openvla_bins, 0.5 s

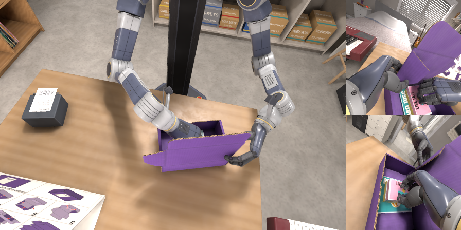R 61 97 702, 8 54 84, 96 18 -20, 23, tips 15 28 124, 21 66 125, 4 67 125, -13 67 122, -27 70 109. L 177 117 620, -90 31 31, -12 -86 50, 23, tips 14 -31 123, 21 -68 125, 4 -69 125, -13 -68 122, -28 -69 109. Base. Camera 1475, 5 -50 -86

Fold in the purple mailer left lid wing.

128 128 128 128 128 128 94 128 126 128 128 128 128 128 128 128 128 128 128 128 128 128 120 131 126 128 128 128 37 128 125 127 128 130 128 128 130 128 128 128 128 128 129 128 128 128 128
